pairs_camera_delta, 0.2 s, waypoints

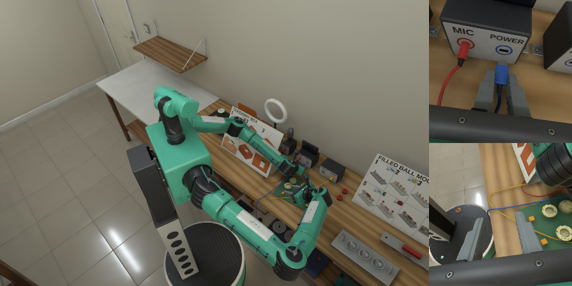R 372 232 1435, -43 -2 90, 79 -49 37, 39. L 529 143 1748, 64 5 76, 67 46 -59, 16. Base. Camera 2247, -12 -71 -69

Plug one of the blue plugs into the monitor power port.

R: position x=+0 y=+0 z=+0 | L: position x=+6 y=-3 z=+5 rotation rx=+0.0 ry=+0.1 rz=+0.0 grip=-16 | base forward=+0 left=+0 turn_left=+0.0
